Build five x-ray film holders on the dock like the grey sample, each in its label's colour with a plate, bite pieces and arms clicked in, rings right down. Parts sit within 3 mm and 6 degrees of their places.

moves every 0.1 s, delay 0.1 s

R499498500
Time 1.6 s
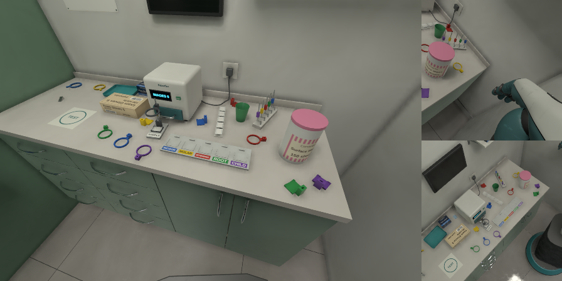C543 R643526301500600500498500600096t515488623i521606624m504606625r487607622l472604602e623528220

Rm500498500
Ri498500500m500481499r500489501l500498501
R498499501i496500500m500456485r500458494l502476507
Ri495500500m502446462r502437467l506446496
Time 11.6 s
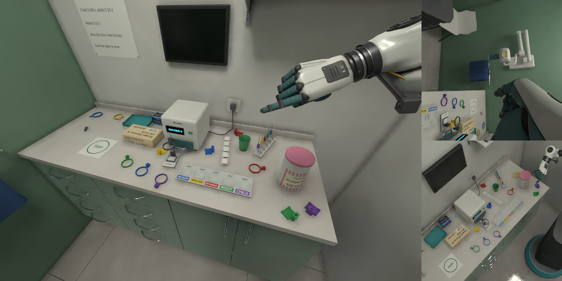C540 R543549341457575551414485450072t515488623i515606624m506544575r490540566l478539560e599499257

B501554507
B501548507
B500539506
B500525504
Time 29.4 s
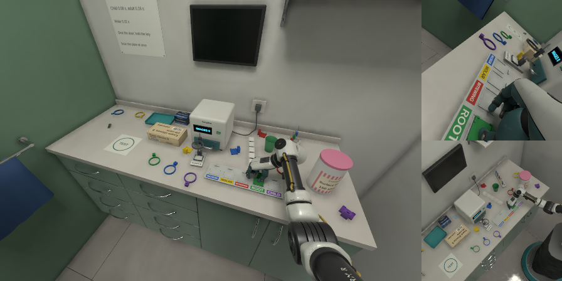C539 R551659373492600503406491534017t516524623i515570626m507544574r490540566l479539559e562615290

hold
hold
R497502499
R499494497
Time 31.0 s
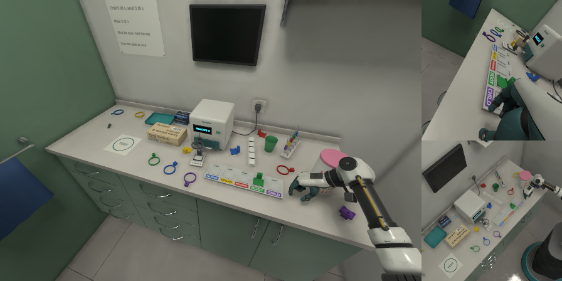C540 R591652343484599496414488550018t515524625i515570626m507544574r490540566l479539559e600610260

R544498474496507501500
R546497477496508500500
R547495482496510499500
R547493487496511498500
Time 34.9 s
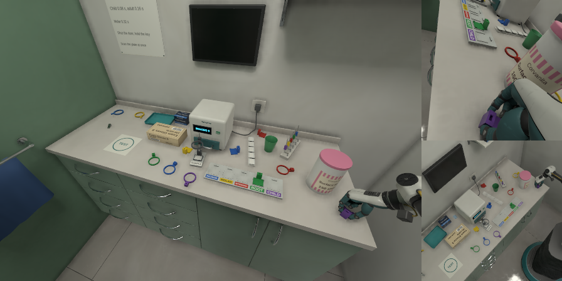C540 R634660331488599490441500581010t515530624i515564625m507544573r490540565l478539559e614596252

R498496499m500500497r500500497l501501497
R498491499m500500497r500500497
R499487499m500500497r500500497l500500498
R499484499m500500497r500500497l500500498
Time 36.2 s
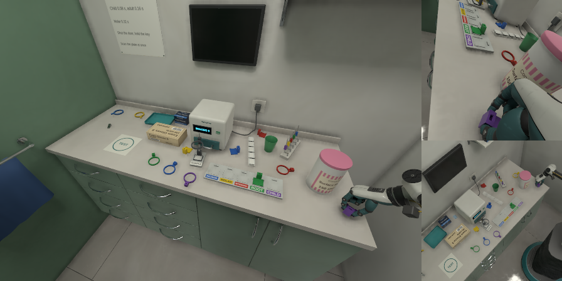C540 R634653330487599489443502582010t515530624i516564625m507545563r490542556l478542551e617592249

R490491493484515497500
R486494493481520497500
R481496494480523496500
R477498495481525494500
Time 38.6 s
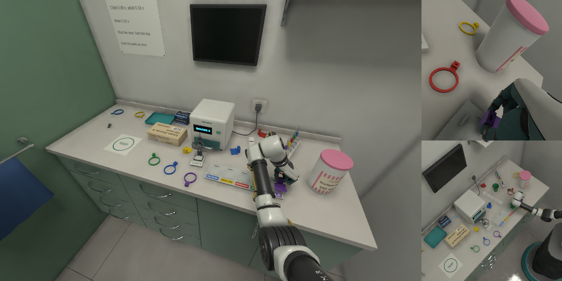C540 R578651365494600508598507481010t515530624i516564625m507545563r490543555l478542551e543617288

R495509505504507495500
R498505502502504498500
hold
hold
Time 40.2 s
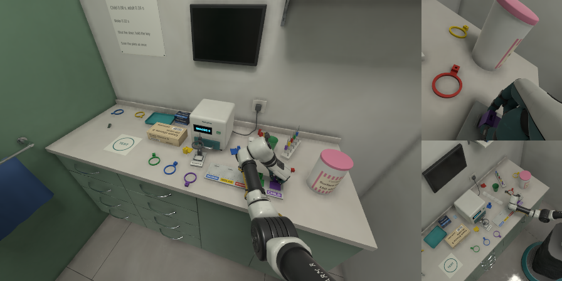C540 R576655369505599512595499469010t515530624i516564625m507545563r490543555l478542551e539614292

R500501500
R499501499
hold
hold
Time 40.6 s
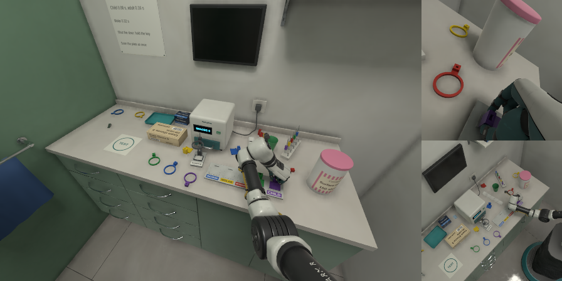C540 R576656370505599512595499469010t515530624i516564625m507545563r490543555l478542551e540613292

hold
Rt500506499i500494499
Rt499500500i500500501
Rt500498500i500502500
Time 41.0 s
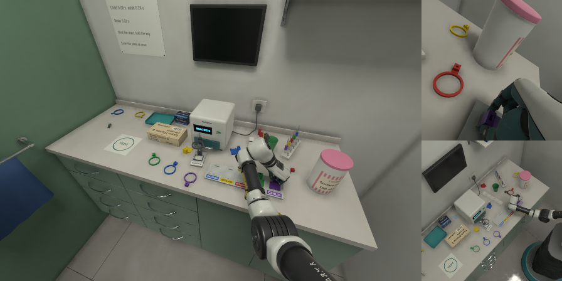C540 R576656370505599512595499469010t515529625i515564625m507545563r490543555l478542551e540614292

Rt500496500i500504500
hold
Ri500502500m500500501
Ri500501500m500499505r500499502l500500503
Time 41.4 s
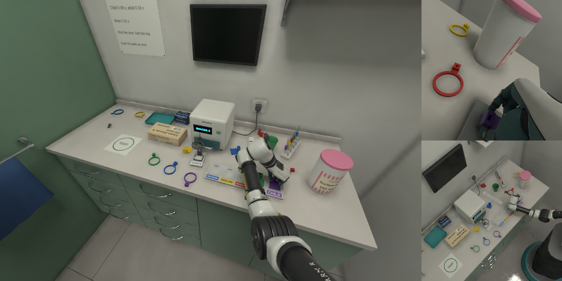C540 R576657369505599512595499469016t515526625i515568626m507545563r490543555l478542551e539614292

Rm500499506r500498506l501498505
Rt500499500i500501500m499500506r500498504l501497506
Rm499500503r500498506l500499503
R498498496500500499500m500500502r500499505l500500502
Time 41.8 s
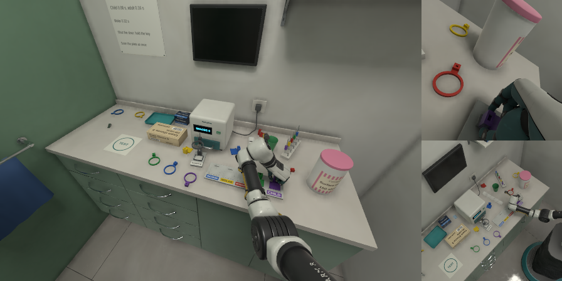C540 R576657370505599512595499469017t515525625i515569626m506544569r490541561l478540556e539614292

R497498491m500500502l500500502
R496499486499500497500m500500502
R497498483498500495500m500500502r500500501
R501499484498500494500m500500502l501500501
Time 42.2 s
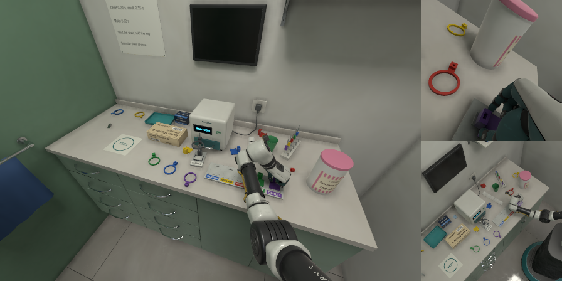C540 R575657367507599512595497469017t515524625i515569626m506544571r490540565l478540558e539616289

R508500488499500495500m500500502
R511503493499500496500
R508508496m500500501l500499501
R503511498
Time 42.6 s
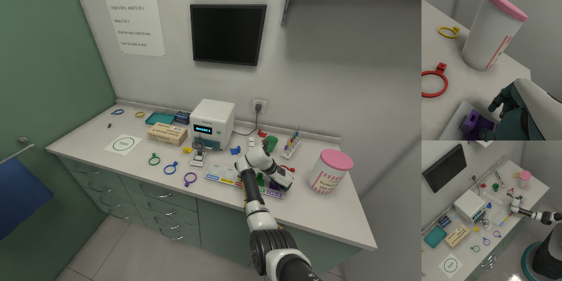C540 R578657362513599510595490469017t515524625i515569626m506544573r490540566l479540559e539619286

R500512498
R500514497
hold
hold
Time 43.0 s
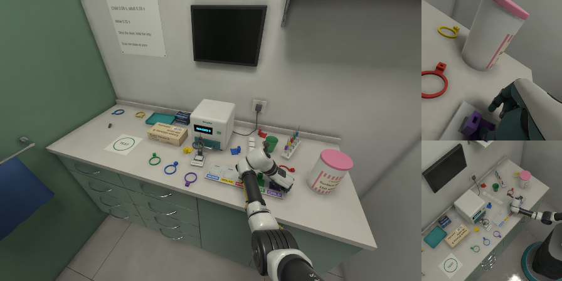C539 R580659363514598511595490469016t515525624i515569626m506544574r490540566l478539560e540619286

R501513498498500499500
hold
hold
R501504498t501498501
R501494497
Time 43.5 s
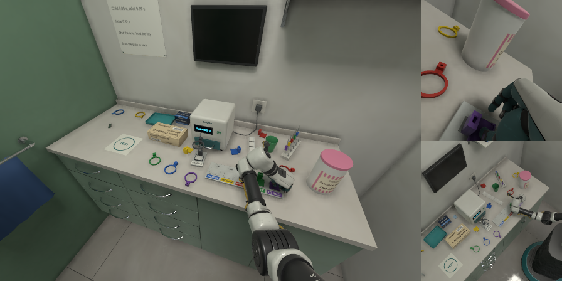C539 R580659363513599510595491469017t516525624i515569626m506544574r490540566l478539560e540619286

R501477498502503498500
R500460498506506497500t499500500
R498453496509509496500t499501500
R498455494512512496500
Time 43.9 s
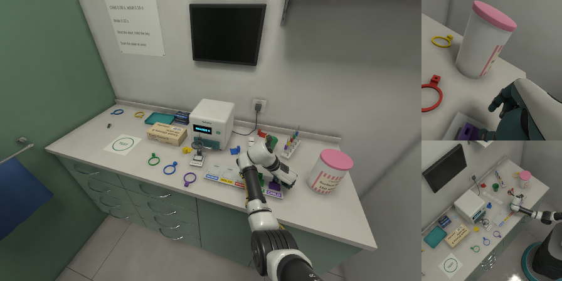C540 R580646361517597516592490461018t515523625i515569626m506544574r490540566l478539560e538619285

R499457493514513496500
R500459493514512497500
R500461494514511497500
R500463495514510496500
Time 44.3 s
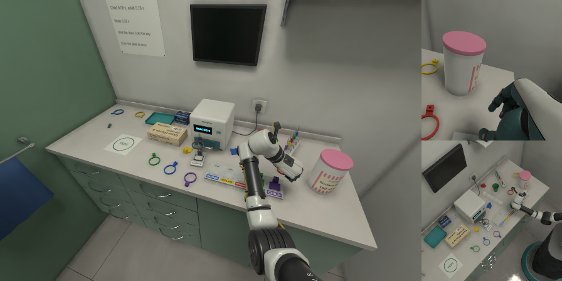C540 R580629360525591531583496445018t515524625i515569626m506544574r490540566l478539560e537618286

R500467496512508496500
R499474498509505497500
R499485499505502498500
R499494499502501499500
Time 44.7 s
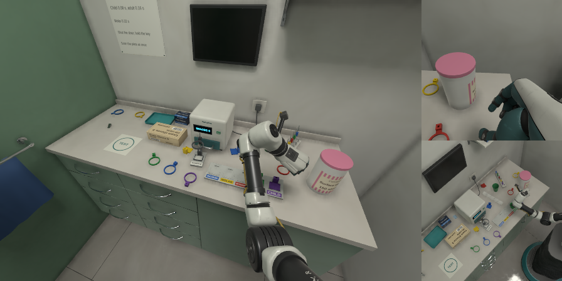C540 R581619359532586541578500438018t515524625i515569626m506544574r490540566l478539560e536618287

hold
hold
B502502503
B507506510
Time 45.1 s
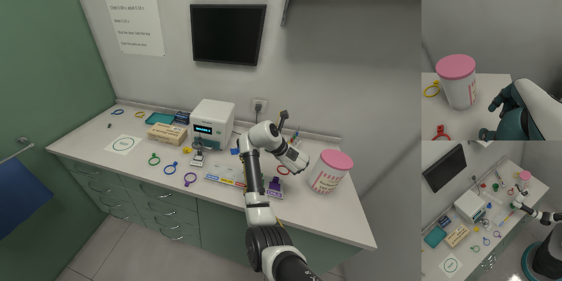C540 R581619359533585541578500438018t515524625i515569626m506544574r490540566l478539560e536618287

B515512521
B522518532
B529524541
B535529550
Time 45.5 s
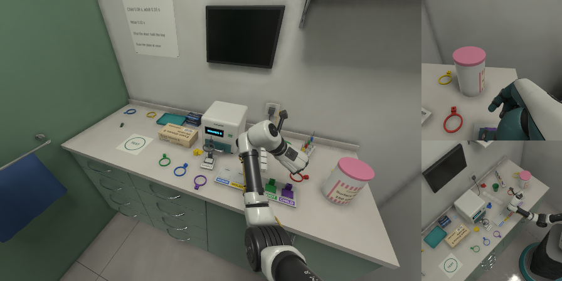C539 R580619360532585541578501438018t515524625i515569626m506544574r490540566l478539560e534617289

B539532556
B541535561
B543537564
B542537563
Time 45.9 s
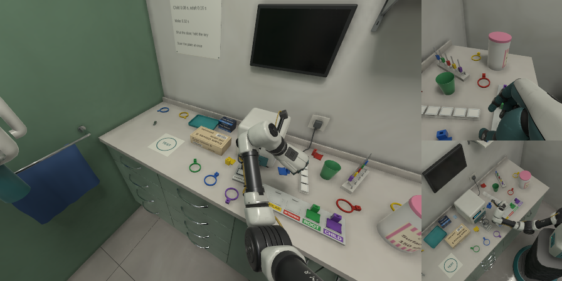C540 R580619359532585541578500438018t515524625i515569626m506544574r490540566l478539560e535617287

B541535560
B539533558
B534529551
B529524542
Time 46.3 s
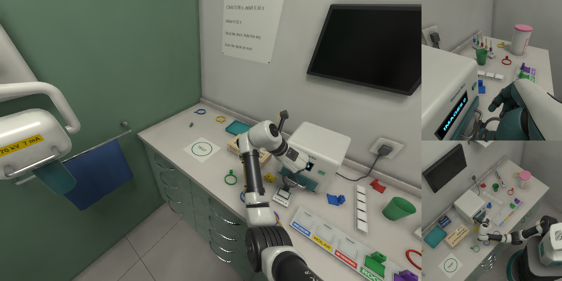C540 R581619358533585541578500438018t515524625i515569626m506544574r490540566l478539560e536618285

B523519533
B516513523
B508506512
hold
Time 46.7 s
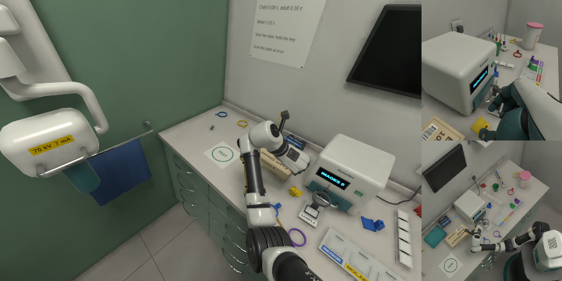C540 R582619358533585541578500437018t515524625i515569626m506544574r490540566l478539560e537618285

hold
hold
hold
hold
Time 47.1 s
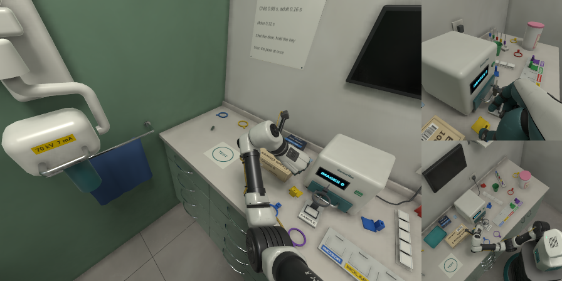C540 R581619359532585541578500438018t515524625i515569626m506544574r490540566l478539560e535618288

hold
hold
hold
R500499498
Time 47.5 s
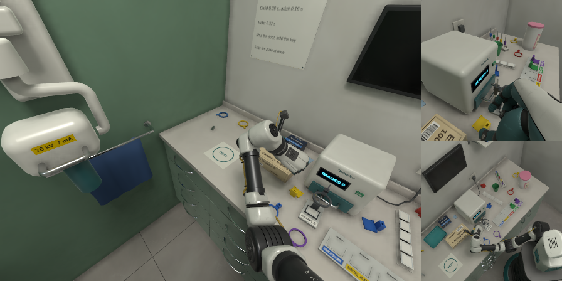C540 R581619359533585541578500438018t515524625i515569626m506544574r490540566l478539560e536618287

R500506498501502499500
R500515497501505498500
R502526494502509498500
R505534492503512497500
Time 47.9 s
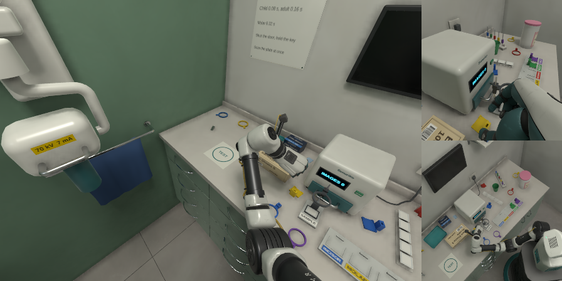C540 R581624359536584540575500434018t515524625i515569626m506544574r490540566l478539560e536618286

R506542491504514496500
R505544490504514496500
R505541489504513496500
R506532489504510496500
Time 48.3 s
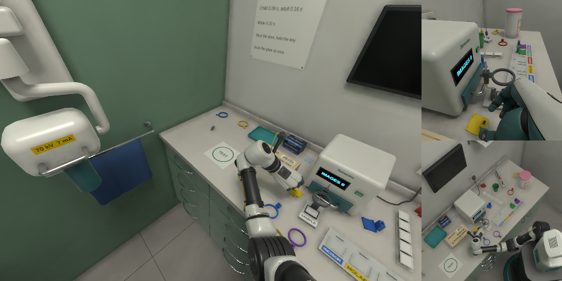C540 R584641355548580536561500421018t515524625i515569626m506544574r490540566l478539560e537622282

R505522490503507497500
R503515493501504498500
R501507496
hold
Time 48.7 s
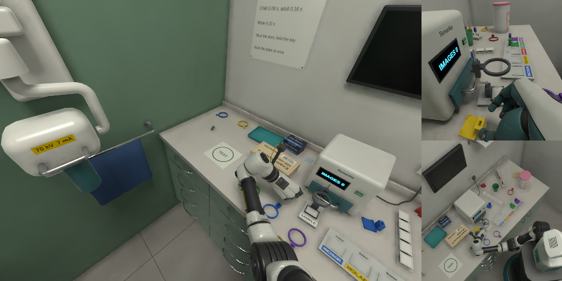C540 R587651352554577534553500415018t515524625i515569626m506544574r490540566l478539560e538623280

hold
hold
R506504503501499499500
R512509507
R511514507
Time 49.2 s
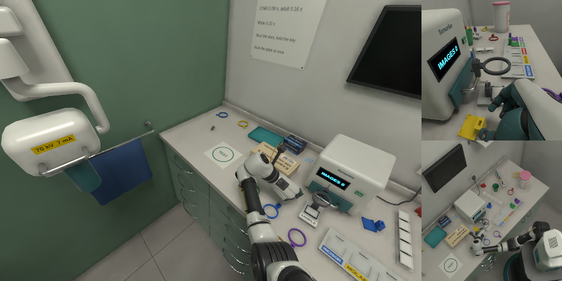C540 R589652353554576535554500416018t515524625i515569626m506544574r490540566l478539560e540623280

R506516503
R501514500
R499509499
R498504499
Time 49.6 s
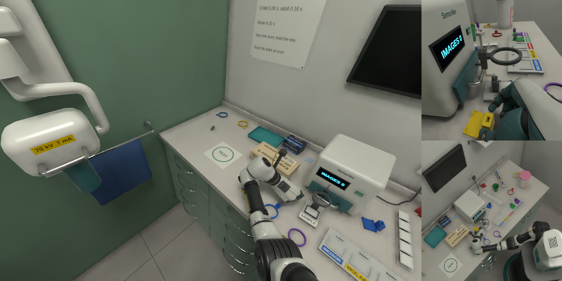C540 R591659354555576535554500416018t515524625i515569626m506544574r490540566l478539560e541623281

hold
hold
hold
Rt500506500i500494500
hold
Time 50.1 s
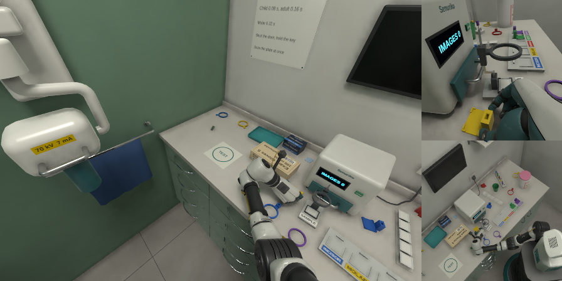C540 R591660354554576535554500416016t515525625i515568626m506544574r490540566l478539560e541623281

Rt500506500i500494500
Rt500501499i500497499
Rt500505498i500494498l501500499
Rt501510497i501490497m500500497r500500497l501500497
Rt501513497i502488497
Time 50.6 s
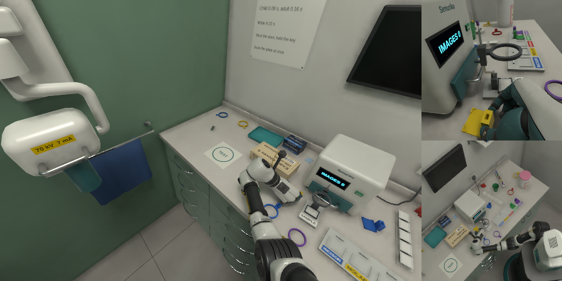C540 R591660354554576535554500416011t515528624i515564625m506544574r490540566l479539560e541623281

Rm500500497r500500497l501500497
R499495499m500500497r500500497l501501497
R499491499m500500497
R499487499m500500497r500500497l500500498
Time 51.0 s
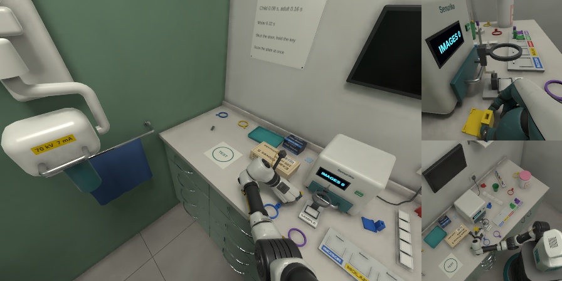C540 R591660354554576535554500416009t515529624i516563626m506544570r490540562l479539556e541623281

R499485499m500500497r500501497l500500498
R499487499
R499492499m500500497r500501498l500501498
hold
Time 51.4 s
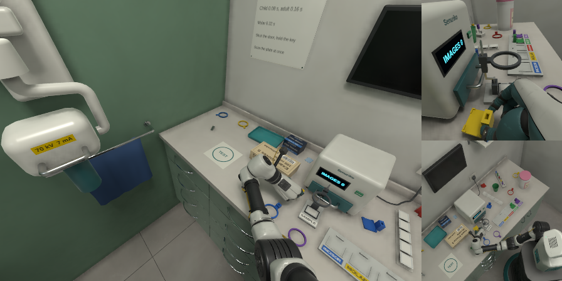C540 R591655354554576535554500416009t515529624i516563626m507544566r490541558l479540553e541623281

Rm500500497r500501498
hold
R499497499500499500500m500501499r500501499l500501499
R495492498498497502500
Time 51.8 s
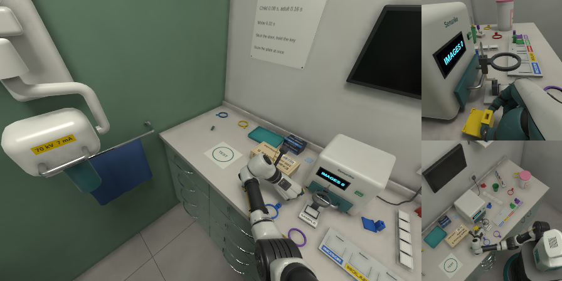C540 R591654354554576535554500416009t515529624i516563626m507544563r490541557l478540552e541623281

R490488497496494505500
R484486494493489508500r499501499l500501500
R480487491491484512500
R478489488489480514500
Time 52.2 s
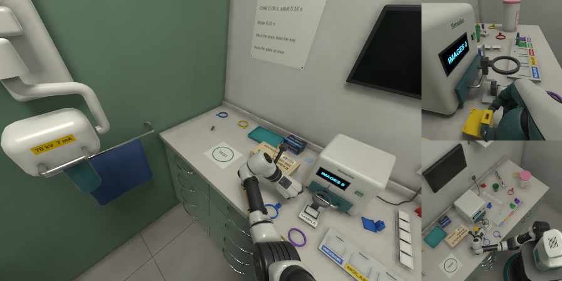C540 R587651353546582535561499421010t515529624i516563626m507545563r490542556l478542551e540624279

R478490487489477515500
R479491487491475516500
R481491487492474516500
R484491488494473514500
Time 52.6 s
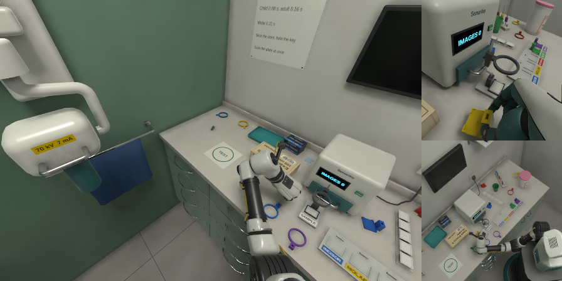C540 R576648348511594532585507448010t515529624i516563626m507545563r490543556l478542551e537628271

R486489490496472513500
R487487491499471512500
R488486493501470511500
R489484495503470510500
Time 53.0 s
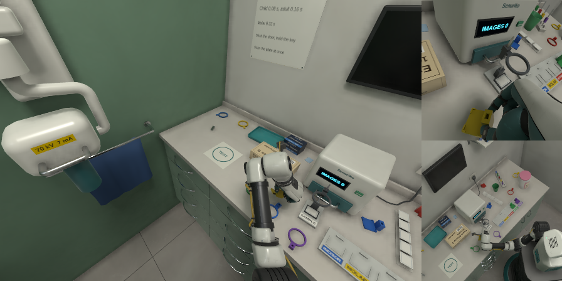C540 R569644344481595526596523486010t515530624i516564626m507545563r490543556l478542551e540631266

R491483497504470508500
R491480499506470507500
R490478500507470507500
R489476502508470507500
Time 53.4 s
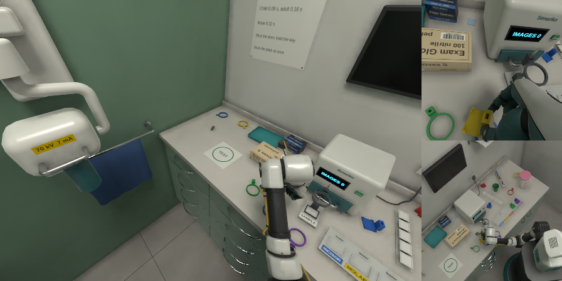C540 R565638343463591520592532524010t515530624i516564626m507545563r490543556l478542551e547633263

R489474502507470507500
R488472501506471508500
R488472499504474509500
R490474496501479510500
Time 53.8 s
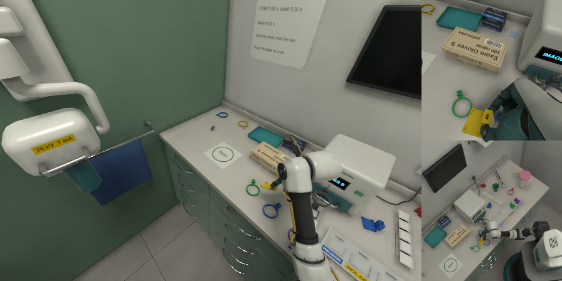C540 R560626343446584507565537566010t515530624i516564626m507545563r490543556l478542551e570629262

R493479495499486509500
R496487496498493506500
hold
R498498500500500501500
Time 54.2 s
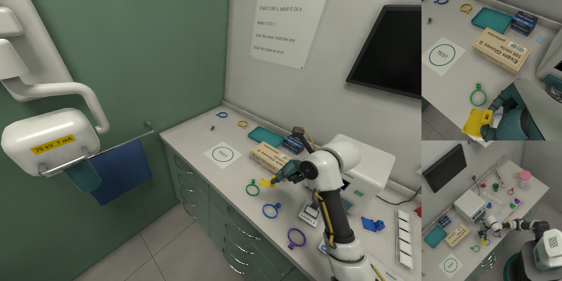C540 R557619341438578495548543576010t515530624i516564626m507545563r490543556l478542551e582623262

hold
hold
B499499501
B497496502
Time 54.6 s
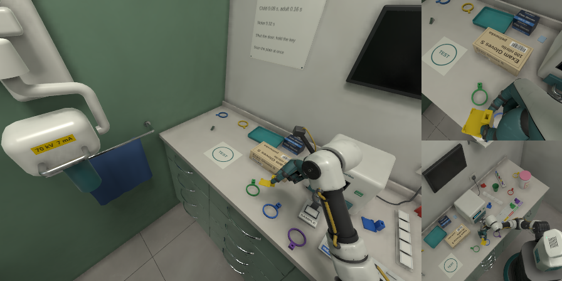C540 R557619341437578496548543576010t515530624i516564626m507545563r490543556l478542551e583623262

B493492504
B489487506
R501498498 B485483507
B482479509
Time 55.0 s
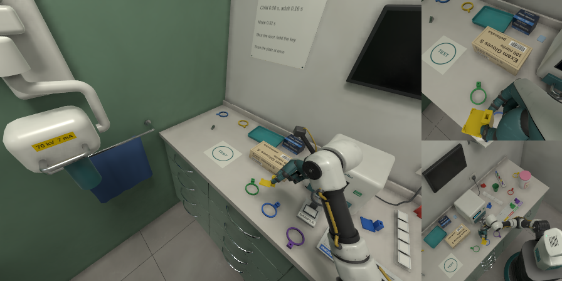C540 R558619341437578496548543576010t515530624i516564626m507545563r490543556l478542551e586623260

B479476511
B476473513
B474470514
B473468515
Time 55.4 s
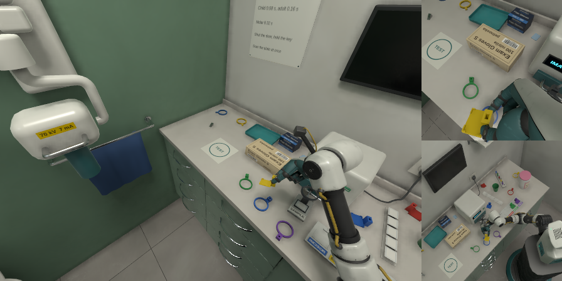C540 R558619341437578496548543576010t515530624i516564626m507545563r490543556l478542551e584623261

B471467515
B470466515
B470465516
Rt502511497 B471466516
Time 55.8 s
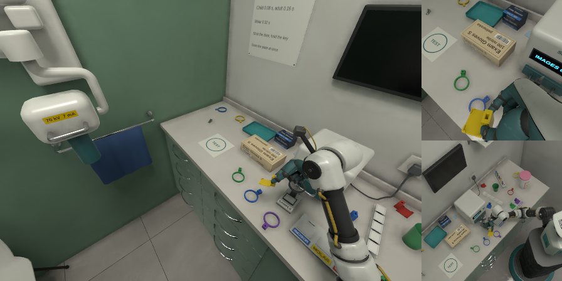C540 R557619341437578496548543576010t515530624i516564626m507545563r490543556l478542551e585623261

B471467516
B473469514
B474470513
B476472513
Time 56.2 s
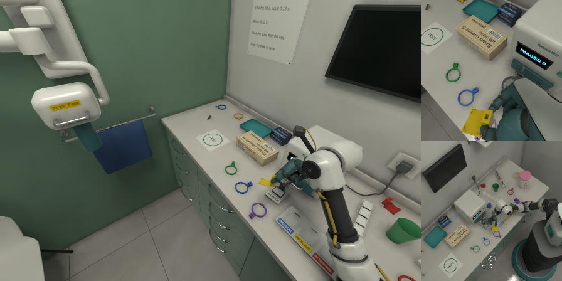C540 R557619341437578496548543576010t516529624i516564626m507545563r490543556l478542551e584623261

B479475512
B482479510
B485483508
B488487506
